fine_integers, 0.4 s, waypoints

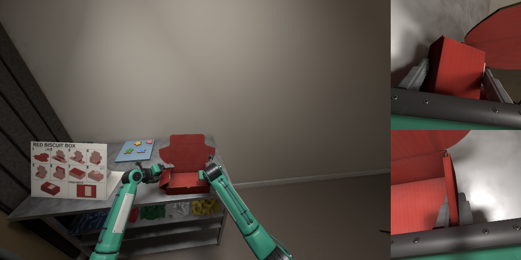R 665 -132 886, 57 -1 -82, -2 -100 -1, 10. L 679 98 939, 54 -67 -51, 0 -61 79, 87. Base. Camera 143 -8 1544, 85 -9 -52, -11 -99 0
66477,-13244,88611,29949,-348,9437,959,67937,9808,93897,21515,3107,6345,8704,0,0,0

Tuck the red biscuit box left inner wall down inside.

66470,-12975,87806,29833,-138,9799,789,67899,8891,92386,23976,2285,6999,7155,0,-18,1
